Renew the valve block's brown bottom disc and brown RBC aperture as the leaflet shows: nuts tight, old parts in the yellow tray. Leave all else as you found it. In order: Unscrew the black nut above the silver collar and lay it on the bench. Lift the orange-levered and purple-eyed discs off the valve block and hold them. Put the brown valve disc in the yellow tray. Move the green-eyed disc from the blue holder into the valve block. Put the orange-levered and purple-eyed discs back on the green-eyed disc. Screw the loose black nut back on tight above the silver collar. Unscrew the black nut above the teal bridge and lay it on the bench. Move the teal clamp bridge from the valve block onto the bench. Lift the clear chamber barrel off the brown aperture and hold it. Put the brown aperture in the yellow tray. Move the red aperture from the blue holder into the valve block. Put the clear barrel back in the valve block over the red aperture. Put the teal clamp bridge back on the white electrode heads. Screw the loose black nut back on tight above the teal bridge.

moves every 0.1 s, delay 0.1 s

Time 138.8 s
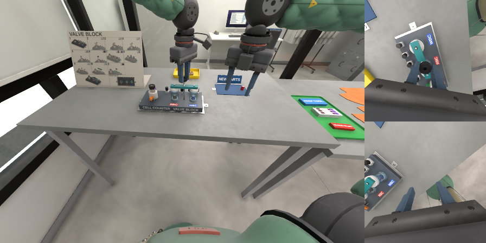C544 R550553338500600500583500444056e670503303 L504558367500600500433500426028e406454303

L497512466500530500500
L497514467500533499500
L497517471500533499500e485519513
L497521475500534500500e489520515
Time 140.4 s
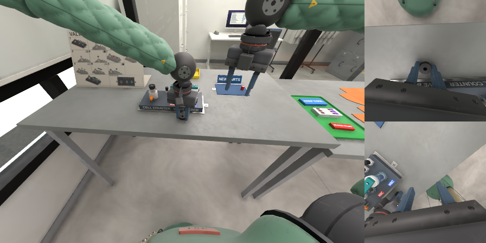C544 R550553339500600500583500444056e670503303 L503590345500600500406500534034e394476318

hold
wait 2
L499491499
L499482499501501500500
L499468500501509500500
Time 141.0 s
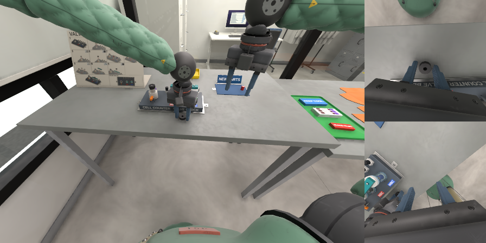C544 R550553338500600500583500444056e670503303 L503589345500600500406500533039e394476317

L500458501500518500500
L499455504500527500500e487503496
L500457507500533500500e489507500
L501461512500535500500e491513505
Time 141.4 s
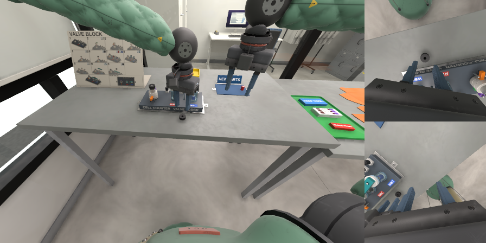C544 R550553339500600500583500444056e670503303 L503573346500600500417500556039e389474314

L501467517500536500500e495516509
L501474525500537500500e499520514
L502482532500537500500e503523519
L502491538500535500500e507526522
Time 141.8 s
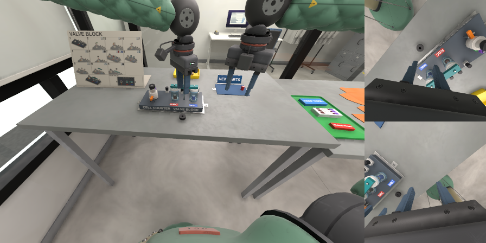C544 R550553339500600500583500444056e670503303 L504557356500600500464500593039e386481318

L502498539500532500500e510526522
L502505529500523500500
L501510518501514500500
L500516507501506500500
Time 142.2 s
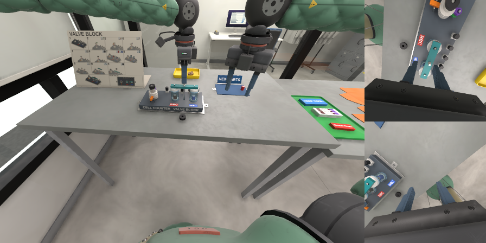C544 R550553338500600500583500444056e670504303 L505558371500600499505501600039e388490324

L499519501
L500515499
L500509499
hold
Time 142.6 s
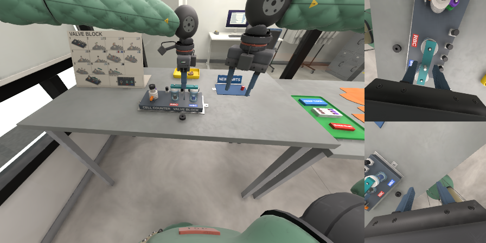C544 R550553338500600500583500444056e670503303 L505565372500600500508500600039e389493326

L499501498500500500474
hold
hold
hold
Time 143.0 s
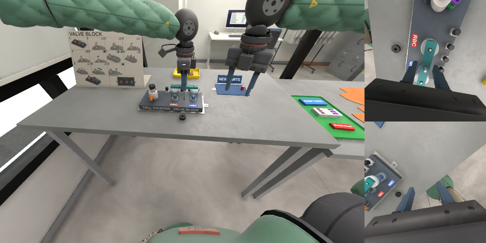C544 R550553338500600500583500444056e670504303 L505566372500600500508500600031e388493326

hold
hold
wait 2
L499493499
L499487499
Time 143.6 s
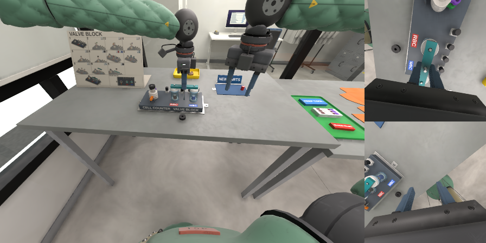C544 R550553338500600500583500444056e670504303 L505566372500600500508500600021e388493326

L499483499
L499482499
L499483501e504495499
L500487504
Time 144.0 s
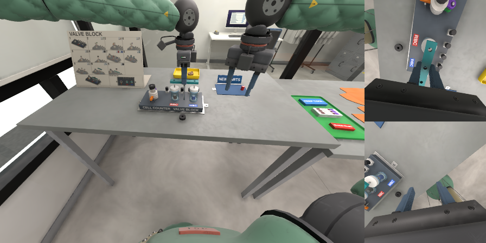C544 R550553338500600500583500444056e670504303 L505559372500600500508500600021e388491325

L501496513
L501508523
L502520533
L502527540
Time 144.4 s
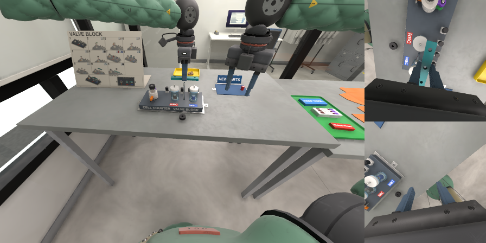C544 R550553339500600500583500444056e670504303 L506560380500600500508500600021e391491326

L502531541e519525520
L503532539e520525519
L503534534e518527518
L502537529e517529517
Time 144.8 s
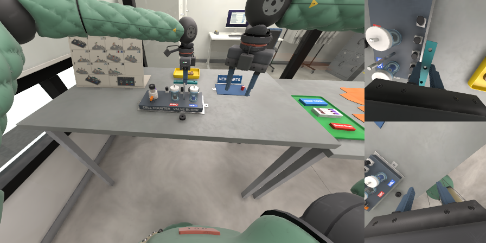C544 R550553338500600500583500444056e670503303 L507577399500600499508501600021e399504335

L500533518e512525513
L500527507e507520509
L500515500
L499507498
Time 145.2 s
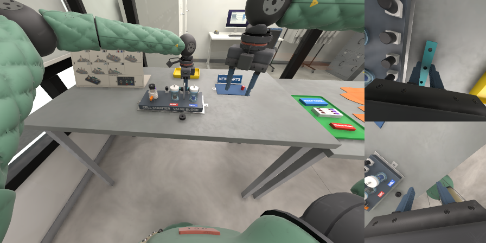C544 R550553338500600500583500444056e670503303 L508589404500600500508500600021e402510338

L499502499
L499501500500500499517
hold
hold
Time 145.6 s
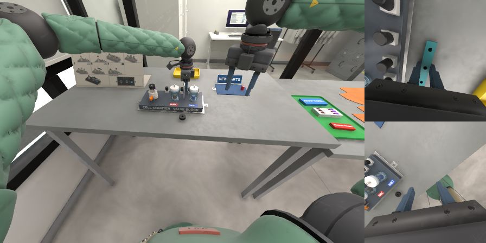C544 R550553338500600500583500444056e670503303 L508590405501600500508500600039e401511338

hold
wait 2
L499491498
L499482498500501501511
L498469497501507503500
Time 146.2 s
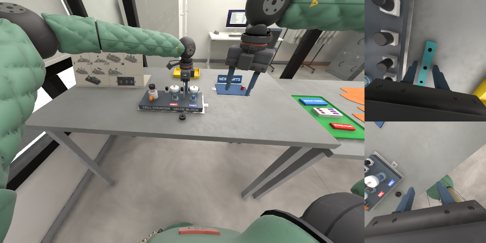C544 R550553338500600500583500444056e670503303 L507589404501600500508500600038e401510338

L497457494501515505500
L495452488502523507500e506476493
L491453482503529509500
L489459474505531510500
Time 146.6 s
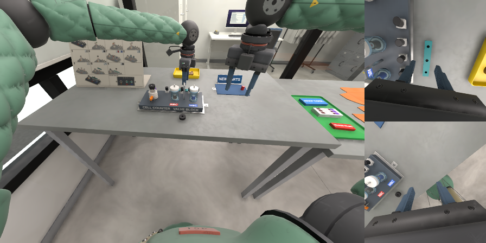C544 R550553338500600500583500444056e670503303 L506573402494600502528500596049e402502335

L487468468506532510500
L486476465507533509500
L487484464507533508500e479486484
L487490462508533507500e476489483
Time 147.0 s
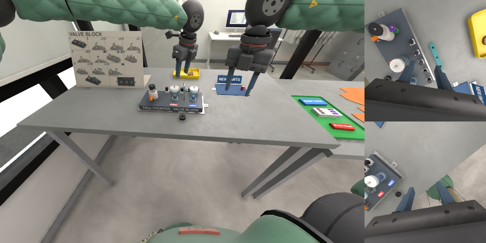C544 R550553338500600500583500444056e670503303 L501559390484597517570499571049e395491328

L488493460509533506500e471494482
L487499460509531504500e467501483
L487505461509529503500e466507484
L490513472508523501500e472513490
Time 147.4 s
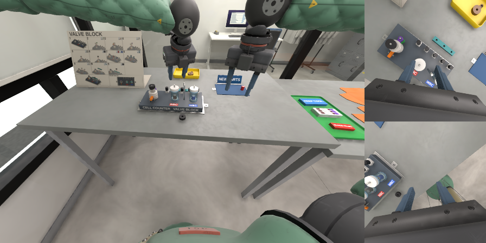C544 R550553338500600500583500444056e670504303 L496556373489592538596500529049e382486319

L493520485506518500500e480518497
L497527499504515500500
L500531508504513500500
L500528512502507500500
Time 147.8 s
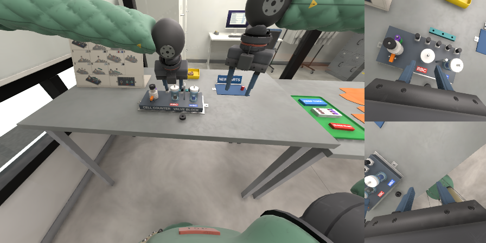C544 R550553339500600500583500444056e670504303 L494565366501588548600500499049e372492316

L500523513
L501520511
L501518509
L500512506e504508507
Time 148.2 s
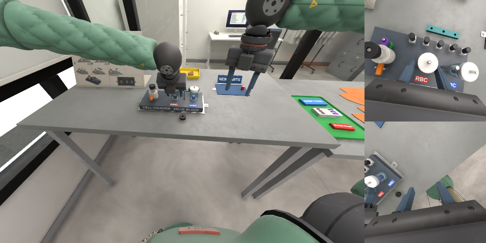C544 R550553338500600500583500444056e670504303 L494577372504587550600500493049e372500320

L499505503
L499501501
L499500500501500500483
hold
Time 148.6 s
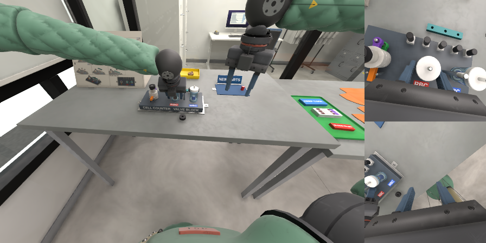C544 R550553338500600500583500444056e670504303 L494581374504587550600500493049e373502321

hold
hold
hold
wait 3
L499492499
